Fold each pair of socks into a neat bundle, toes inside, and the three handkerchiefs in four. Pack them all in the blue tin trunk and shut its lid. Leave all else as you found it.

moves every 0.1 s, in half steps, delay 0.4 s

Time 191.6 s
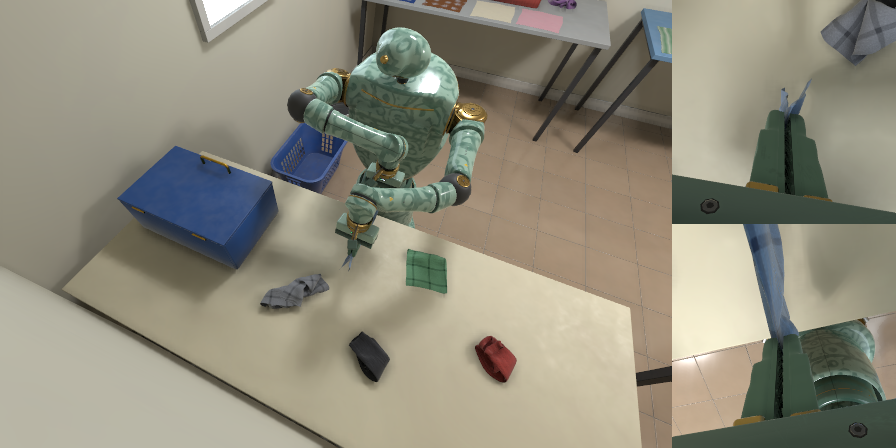C557 R539705409497600494409500542002e477638445 L515704357493599485412501547002e585666389

hold
hold
hold
hold
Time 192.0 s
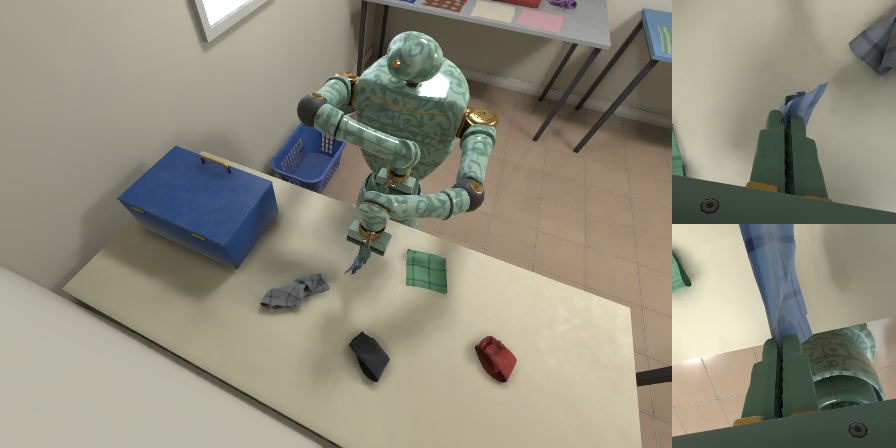C557 R548705402497600494409500542002e486639438 L525704350493599485411501547002e594666382

hold
hold
hold
hold
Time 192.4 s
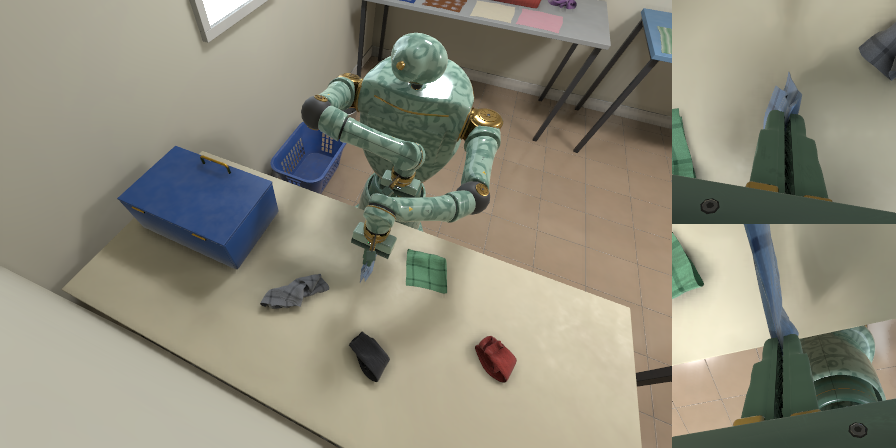C557 R549705401497600494409500542002e488638437 L525704349493599484412501547002e596666381

hold
hold
hold
hold
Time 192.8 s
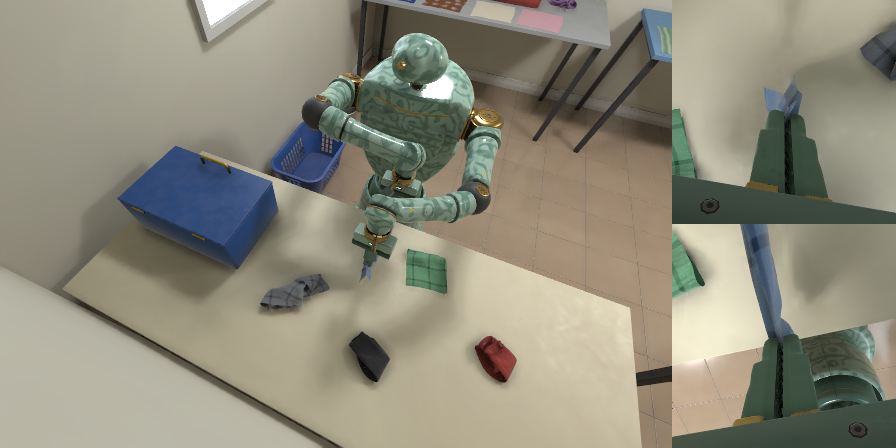C557 R550705401497600494409500542002e488638437 L526704349493599484412501547002e596666381

hold
hold
hold
hold
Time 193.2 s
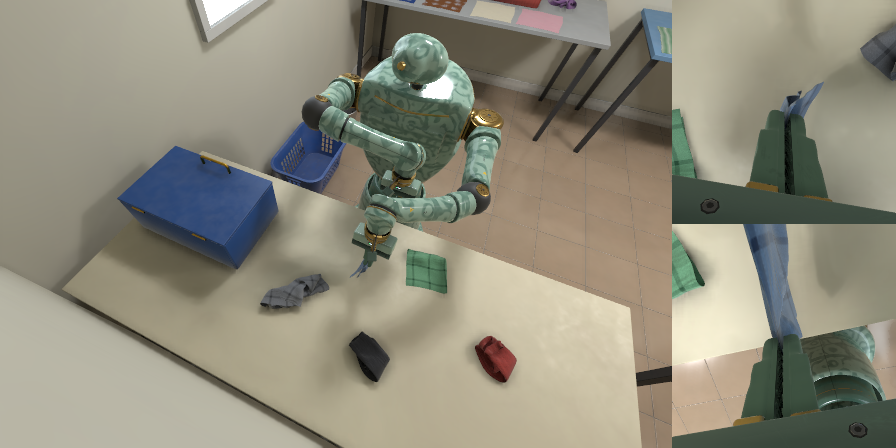C557 R550705401497600494409500542002e488638437 L526704349493599484412501547002e596666381

hold
hold
hold
hold
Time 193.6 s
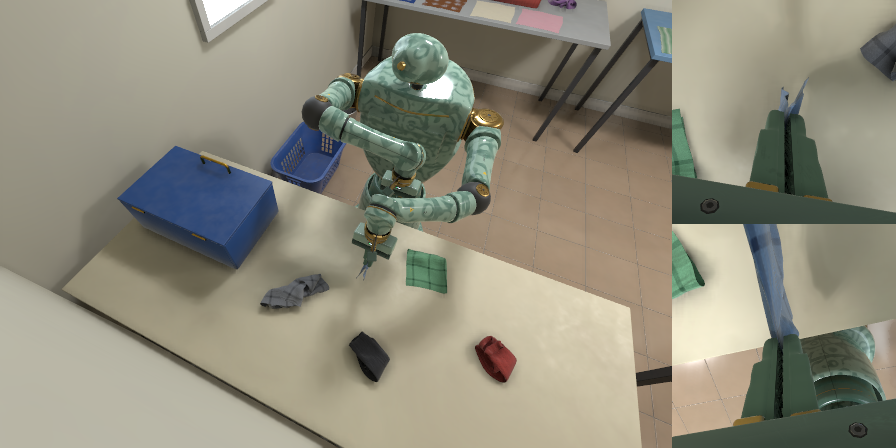C557 R550705401497600494409500542002e488638437 L526704349493599484412501547002e596666381

hold
hold
hold
hold
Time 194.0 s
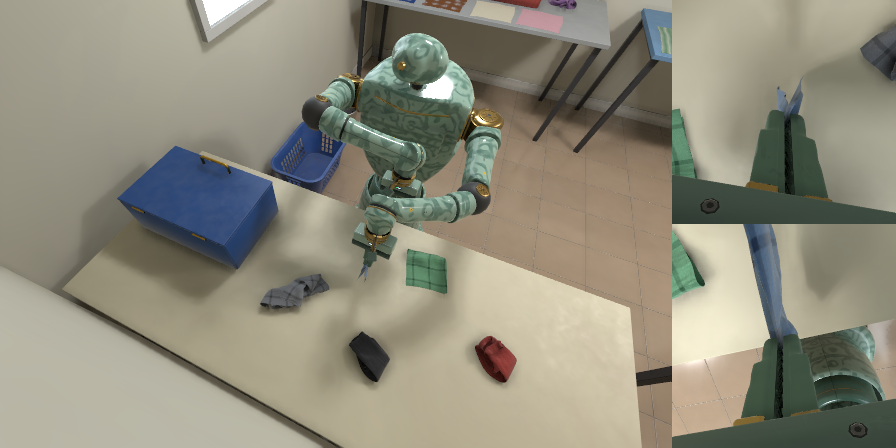C557 R550705401497600494409500542002e488638437 L526704349493599484412501547002e596666381

hold
hold
hold
hold
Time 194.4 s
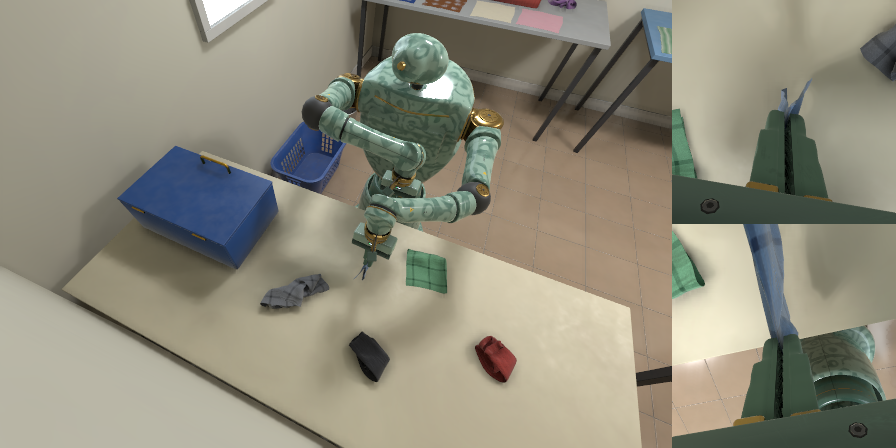C557 R550705401497600494409500542002e488638437 L526704349493599484412501547002e596666381

hold
hold
hold
hold
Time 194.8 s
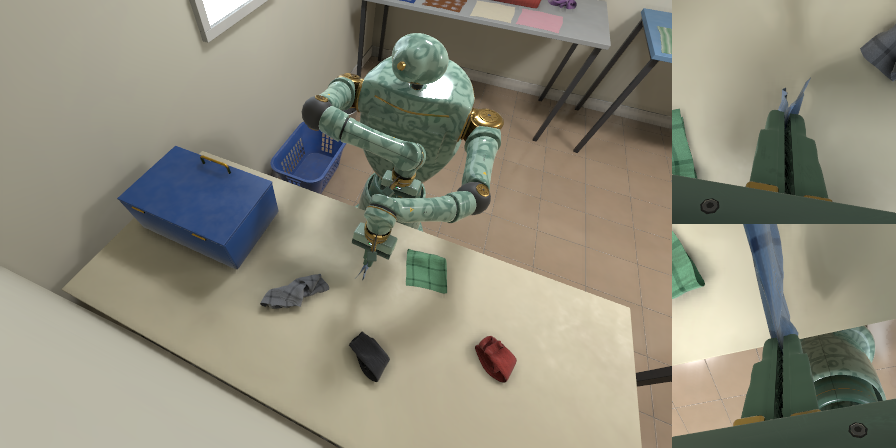C557 R550705401497600494409500542002e488638437 L526704349493599484412501547002e596666381

R510498500 L509498498
R520496497 L519496495498498501500
R532496493 L531496491497496502500
R540496489 L537496489497496502500
R541496488 L539496488498496501500
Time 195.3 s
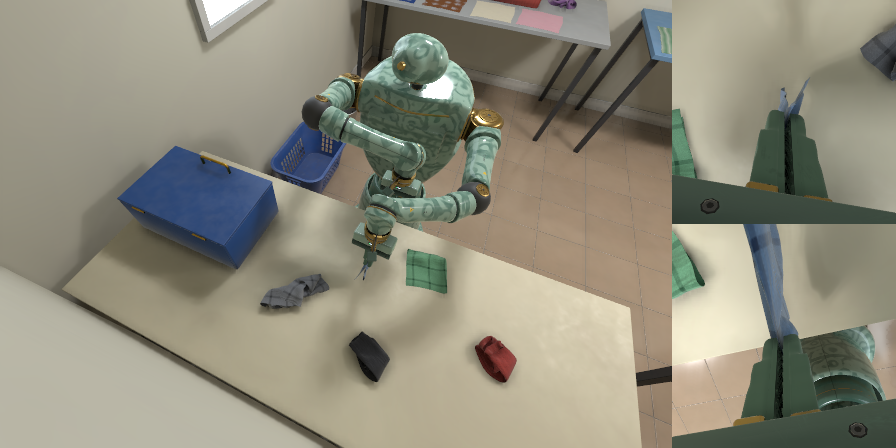C557 R550705401497600494409500542002e488638437 L526704349493599484412501547002e596666381

R539498488 L539496488498496501500
R539500488 L539498488498496501500
R539502488 L539502485498496501500
R536508487 L536508485
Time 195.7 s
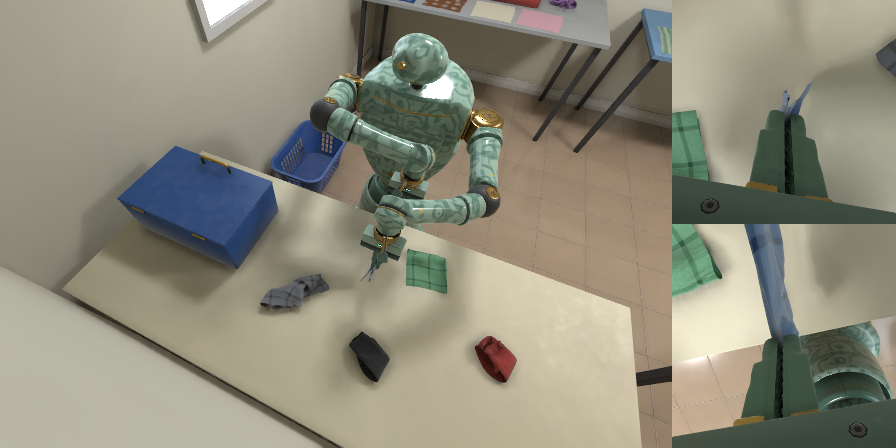C557 R558704398497600494409500542002e496639434 L534703346492598482410500544002e604666378

R529514488499500498500 L529514488499500498500
R509520498497500492500 L508520497496500495500
R488522507493500488500 L488524507495500491500
R473524514493500485500 L471524515494500489500
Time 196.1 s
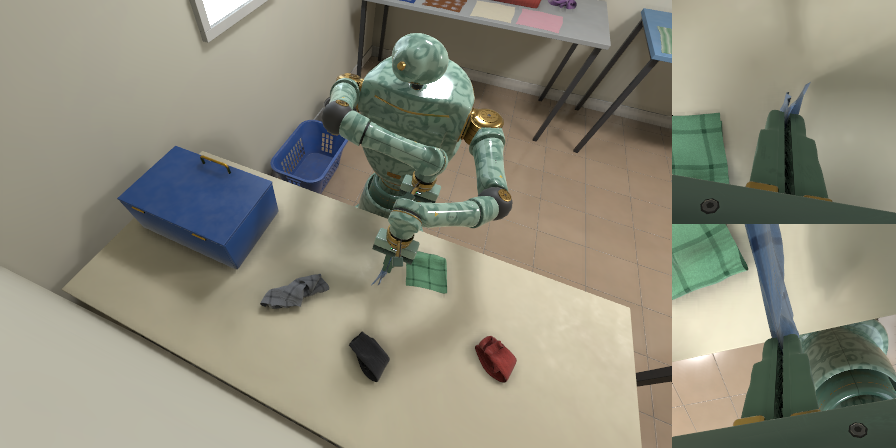C557 R566705395497600494409500542002e504640432 L542704343491598481409500542002e612667377

R470526516495500487500 L468524515494500489500
R471526515496500488500 L471524515495500491500
R473524514497500490500 L473524514497500492500
R473524514495500491500 L473524514497500492500
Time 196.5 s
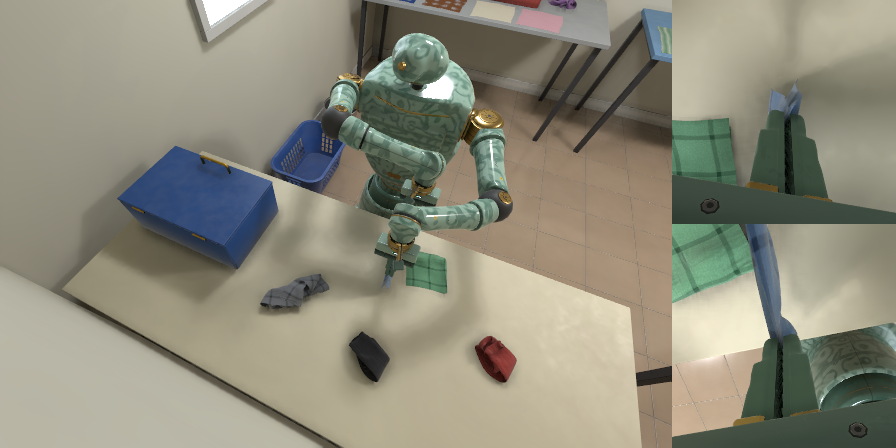C557 R565710396504599490409508542002e498644432 L540709343496598479410506542002e609669377

R471524515495500491500 L473524514496500495500
R471524515495500491500 L473524514496500495500
R473524514497500490500 L473524514496500495500
R474524512497500492500 L471524515496500495500
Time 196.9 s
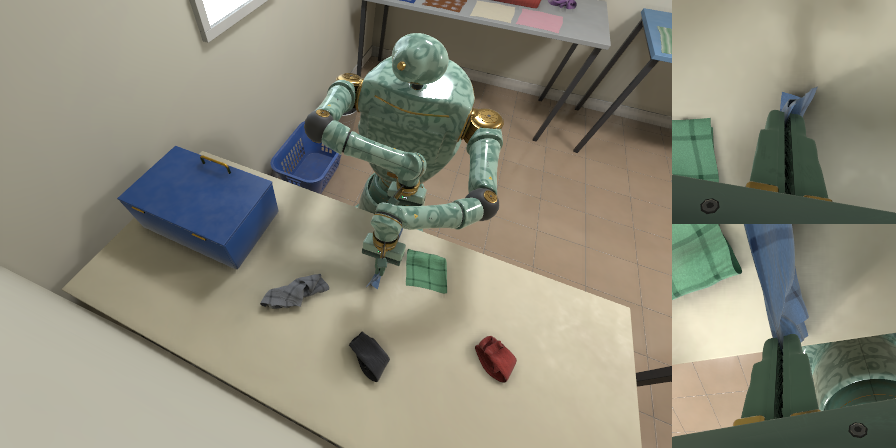C557 R559715399512598487410516541002e486649434 L534714346503597476410513542002e601670379

R473524514497500492500 L473522514499500496500
R473524514498500494500 L474522512499500496500
R473526514498500494500 L473524514498500497500
R473526514498500494500 L474526515498500497500
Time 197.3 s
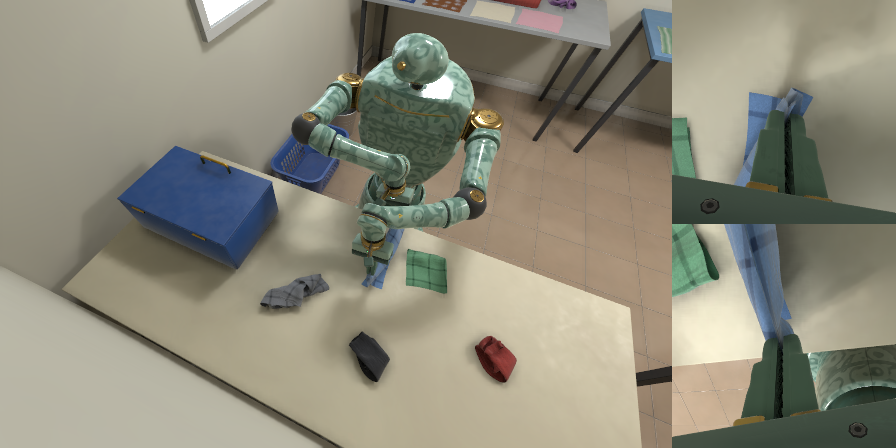C557 R553721401519597484412524541002e477654437 L528720349506596474411517542002e594673382

R473526514498500494500 L474526515498500497500
R473524514496500495500 L473524514498500497500
R473524514496500495500 L473524514498500497500
R473524514 L471524515
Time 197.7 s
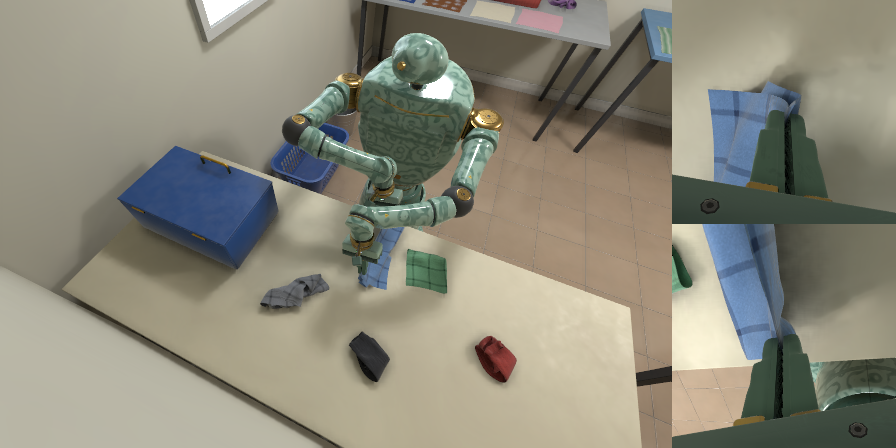C557 R548725404522596482413528541002e471657440 L523724351509596473411520541002e589674385

R471524512500500497500 L471524515499500498500
R470524513500500497500 L473524514
R471524515 L473522514499500498500
R479518512499500498500 L479518512
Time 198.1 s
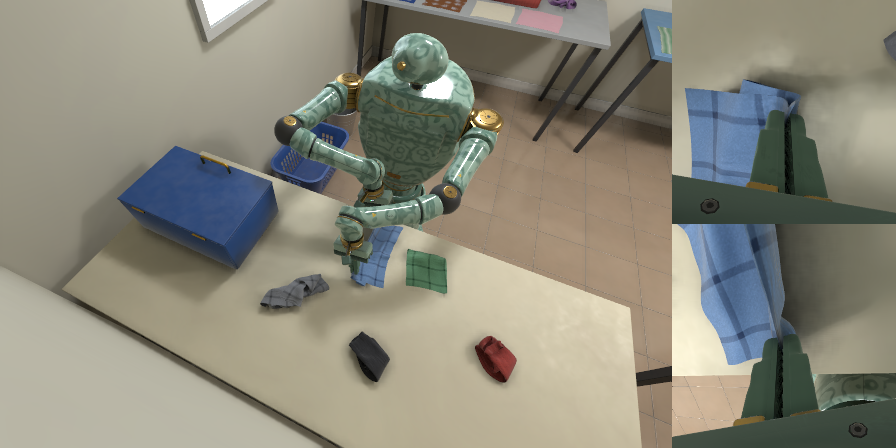C557 R541732407526594480414532540002e462663446 L517731354511595472412522541002e580677390

R486512508 L485512509497500500500
R492506503 L492506503
R497502502
hold
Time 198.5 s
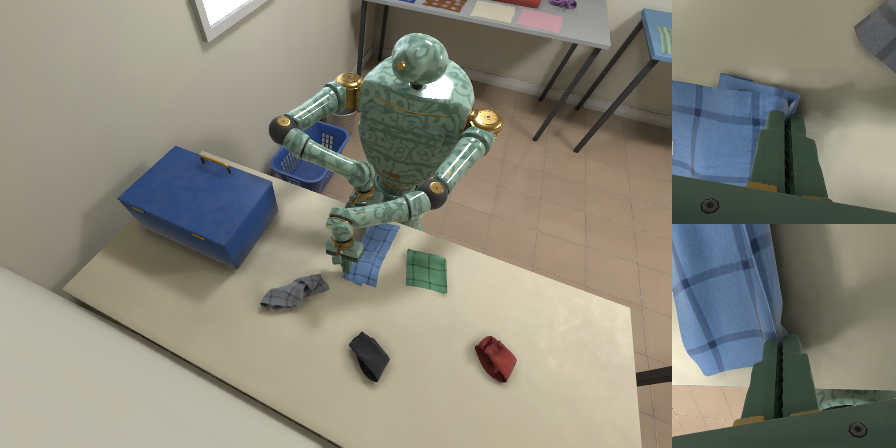C557 R535736410528594480415534540002e457666451 L511736357513595472412524541002e572679396

hold
R503488500500500503500 L503488500501500502500
R506476498501500504500 L506476498
R510462497502500506500 L509462495502500503500
R512456496503500508500 L512456496502500506500
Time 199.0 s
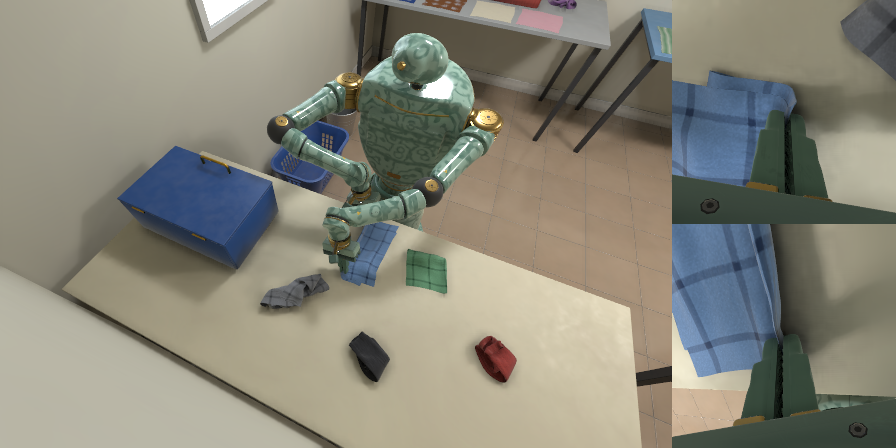C557 R534737410528594480415534540002e456666452 L510736358513595471412524541002e571679397

R516452495505500509500 L513452495502500506500
R518452494505500509500 L518452494502500506500
R518454494505500509500 L518454494504500505500
R518456494505500509500 L519456492505500506500
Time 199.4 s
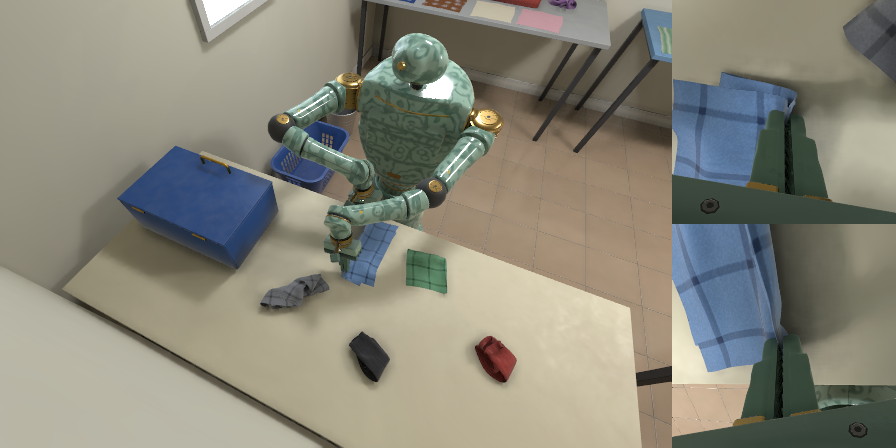C557 R535732409525595480414531540002e459661449 L511731357511595472411522541002e575676393

R521456491505500509500 L521456491503500508500
R524456492505500509500 L523456490503500508500
R525458490505500509500 L524456489502500506500
R527460489503500508500 L527460489502500506500
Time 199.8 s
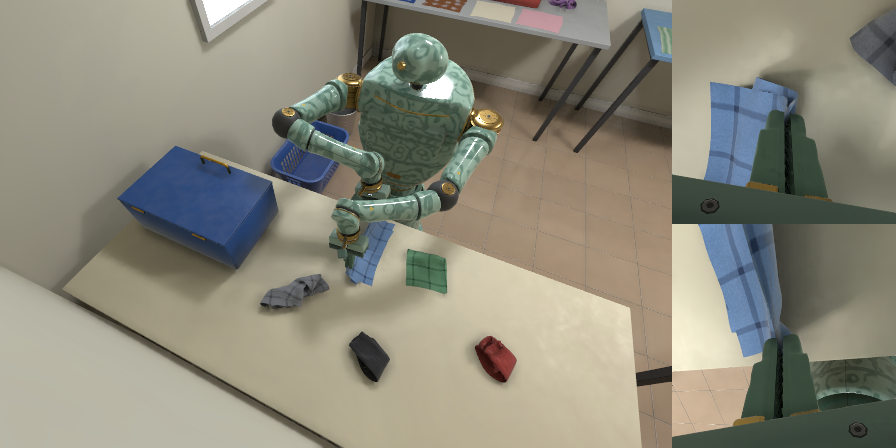C557 R539722408518597484412523541002e465652445 L514721355506596474411517542002e581673388

R529460488503500508500 L529462488503500508500
R530462489503500510500 L529462488505500506500
R531464488503500510500 L530464487504500505500
R533466487503500508500 L533464487502500506500
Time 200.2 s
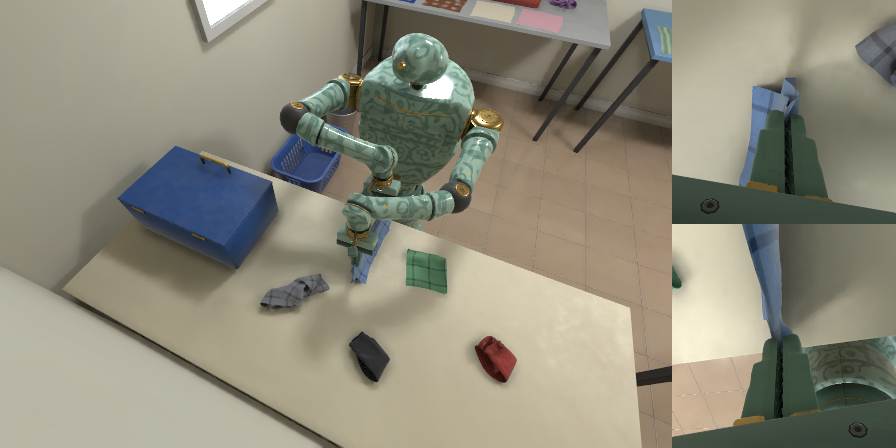C557 R543714406512598487411517542002e471647442 L519713353502597476410512542002e587670385

R535466486503500508500 L535466486502500506500
R537468486505500509500 L536468485502500506500
R539474485505500509500 L538474483502500506500
R540482484503500508500 L539482482502500506500
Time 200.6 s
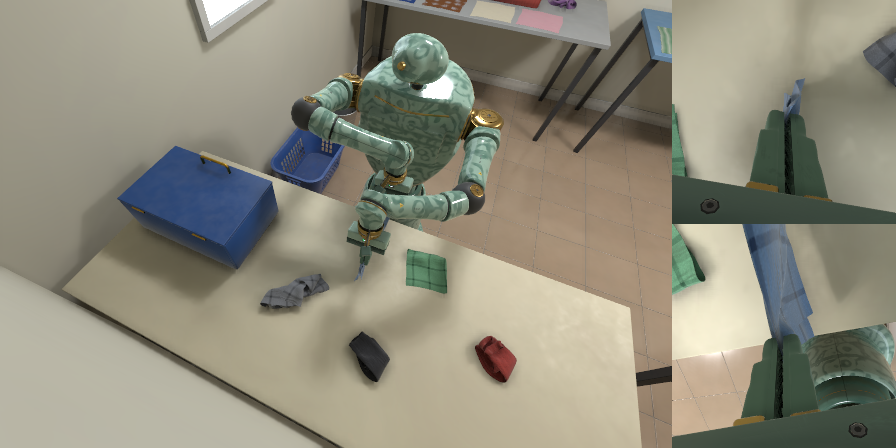C557 R549707403506599489410510542002e481640439 L525706351497598478410507542002e594667382

R542492482502500506500 L542492482502500503500
R542498482 L544498481
R544504481 L544504481
R544508481 L544506481
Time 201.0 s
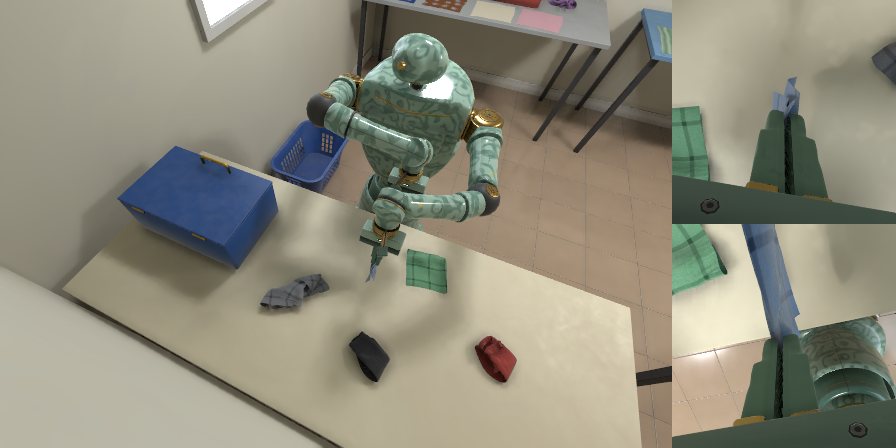C557 R558700399499600493409502542002e496635436 L533699347492598480409501542002e605665378

R537510486 L536508485
R527508492 L526508488
R513504497 L512504496
hold
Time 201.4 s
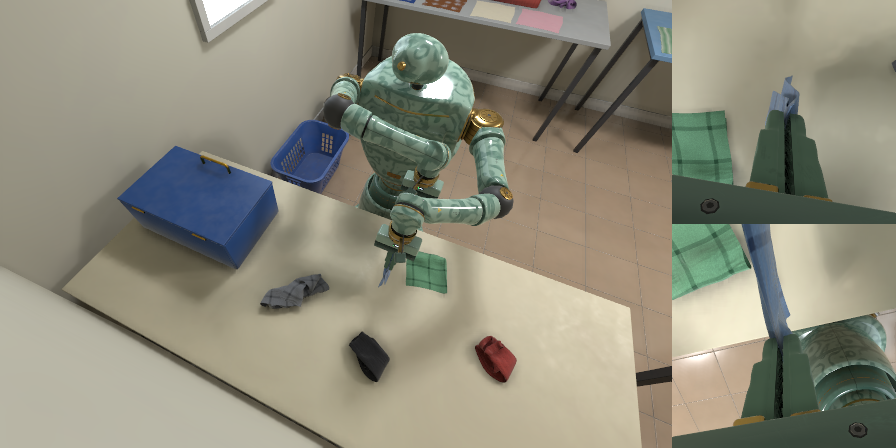C557 R567700395497600494409500542002e507636433 L542699343491598481410500543002e613666377

hold
hold
hold
hold
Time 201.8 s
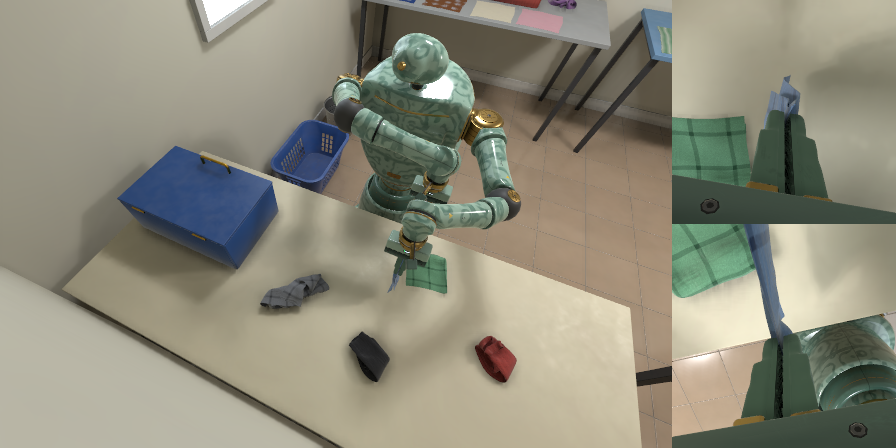C557 R571701393497600494409500542002e511637433 L547700340491598481409500543002e616667376

hold
hold
hold
hold
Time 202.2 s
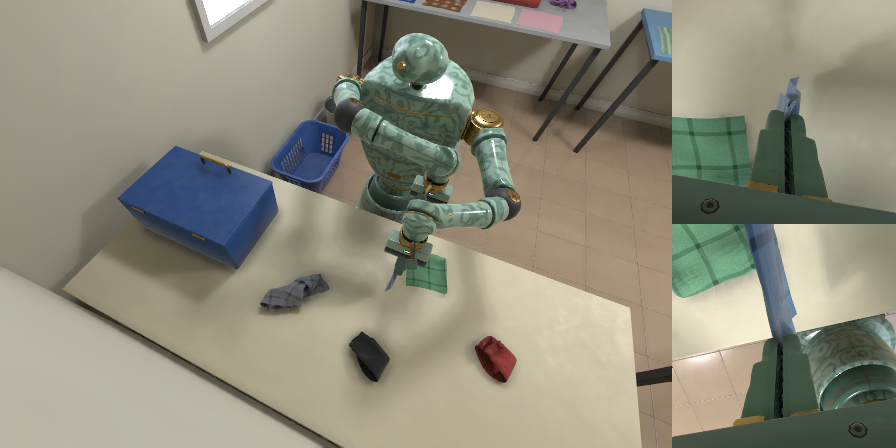C557 R571701393497600494409500542002e511637432 L547700340491598481409500542002e616667376

hold
hold
hold
hold
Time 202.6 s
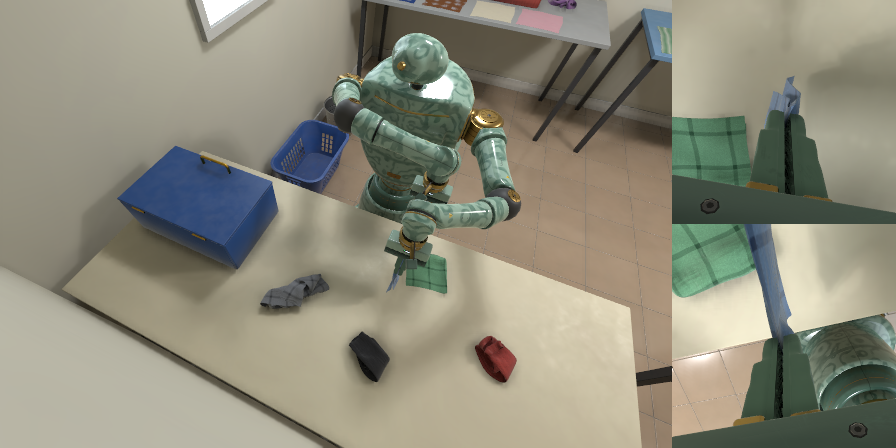C557 R571701393497600494409500542002e511637432 L547700340491598481409500542002e616667377

hold
hold
hold
hold
